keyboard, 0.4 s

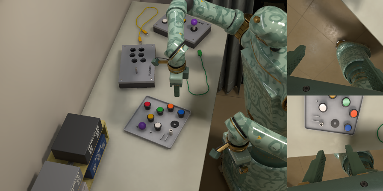R 41 1181 1059, 0 100 0, 12 0 99, 40. L 206 1158 689, 0 100 0, -26 0 97, 110. Base. Camera 1426, -6 75 66, 100 8 0

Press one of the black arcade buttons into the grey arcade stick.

R> a47 f47 w12 e15
